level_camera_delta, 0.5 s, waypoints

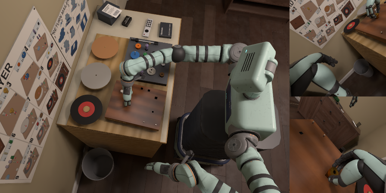R -44 1010 397, 0 100 0, -15 0 -99, 19, tips 12 24 105, 21 55 106, 5 55 106. L 100 904 48, 0 100 0, 99 0 -16, 81, tips 13 10 103, 18 -89 104, 3 -90 105. Base. Camera 1095, 4 92 39, 100 -4 0

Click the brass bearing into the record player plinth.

R500515500500500500485t502508498i498495498m500496499 L500500500500500500500 B500500500
